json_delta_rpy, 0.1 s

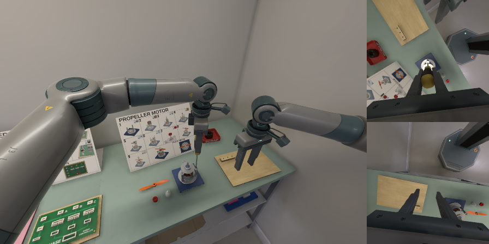R 467 -343 188, 0 0 -100, -16 99 0, 56. L 563 -172 229, 0 1 -100, -96 27 0, 29. Base. Camera 142 -21 667, 80 -17 -57, -20 -98 0

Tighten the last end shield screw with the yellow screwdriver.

{"right": {"position": {"x": 0.7, "y": 1.7, "z": 17.3}, "rotation": {"roll": 3.6, "pitch": -1.2, "yaw": 6.5}}, "left": {"position": {"x": -0.1, "y": 0.4, "z": 1.9}, "rotation": {"roll": -0.2, "pitch": -0.1, "yaw": 0.8}, "grip": 0.15}}
